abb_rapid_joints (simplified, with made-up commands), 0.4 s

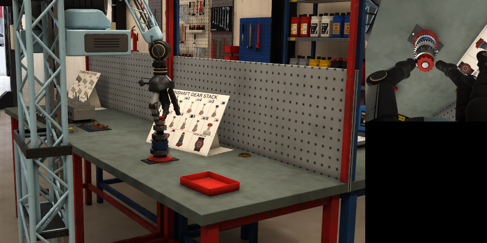R joints -68 59 -32 122 83 27 -73, 455 321 199, 0 -1 -100, 77 64 -1, 42, tips 0 -35 176, 30 109 168, 0 31 178, -30 108 170. Torso joints 871. Camera -356 -1657 544, 41 89 -17, 91 -42 1
MoveAbsJ [-67.6,59.4,-31.9,121.9,83.4,26.9,-72.6], v10, fine, tool0;
g_MoveTo 42.4;
Set_thumb [0.0,-34.5,175.6];
Set_index [30.3,109.0,168.5];
Set_middle [0.0,31.1,177.5];
Set_ring [-30.3,108.3,169.7];
Set_torso [871.1];

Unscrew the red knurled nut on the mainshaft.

MoveAbsJ [-69.3,60.3,-33.7,122.2,85.6,28.5,-34.7], v20, fine, tool0;
g_MoveTo 43.6;
Set_thumb [0.0,-34.4,175.6];
Set_index [30.3,123.9,157.2];
Set_middle [0.0,32.7,177.5];
Set_ring [-30.3,123.6,157.8];
Set_torso [871.9];
